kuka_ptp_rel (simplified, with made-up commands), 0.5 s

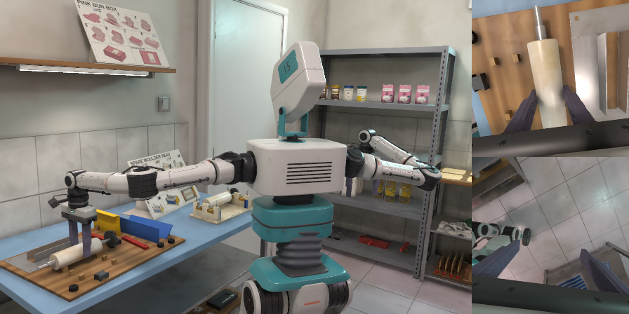R joints -58 68 84 135 99 -115 25, 220 -439 172, 0 0 -100, 0 -100 0, 128. L joints 96 111 -102 74 -91 84 -87, 186 733 48, 0 0 -100, 76 64 0, 53. Torso joints 379. Base. Camera -1148 631 635, 93 -32 -19, -32 -95 3

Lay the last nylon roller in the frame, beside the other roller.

R: PTP_REL {A1 -0.05, A2 -0.01, A3 -0.09, A4 -0.01, A5 -0.10, A6 0.10, A7 -0.04}
L: PTP_REL {A1 -0.13, A2 0.93, A3 9.13, A4 12.33, A5 -1.71, A6 9.37, A7 10.83}
L: GRIP(43.4)
